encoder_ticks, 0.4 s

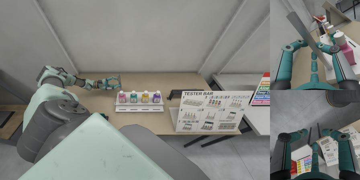R joints 113 83 -87 114 -136 149 88, 334 -459 1219, 0 0 -100, 42 91 0, 44, tips 0 -30 147, 26 15 146, -26 16 147. L joints 34 75 -91 66 5 93 95, 408 455 985, 63 -77 0, -77 -63 -1, 26, tips 0 11 148, 22 -16 147, -21 -15 147. Torso joints 485. Base. Head 38 50. Camera 84 47 1517, 51 40 -76, 61 -79 0
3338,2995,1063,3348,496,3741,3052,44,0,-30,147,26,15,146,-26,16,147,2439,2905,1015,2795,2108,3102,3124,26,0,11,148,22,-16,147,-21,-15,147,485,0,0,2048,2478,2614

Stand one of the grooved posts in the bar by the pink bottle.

3339,2996,1063,3349,495,3742,3052,44,0,-30,147,26,15,146,-26,15,147,2438,2905,1013,2796,2108,3099,3124,42,0,18,146,30,-20,147,-29,-19,147,485,0,0,2048,2478,2614
